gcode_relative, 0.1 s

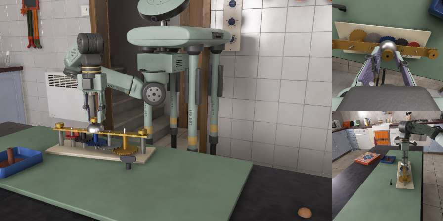R 628 54 144, 0 0 -100, 44 -90 0, 36. Base. Camera 1258 811 395, -79 -57 -24, -58 81 0

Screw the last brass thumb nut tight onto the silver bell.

G91 G1 X0.5 Y0.2 Z0.5 A-0.1 B-0.1 C8.2 S24.0
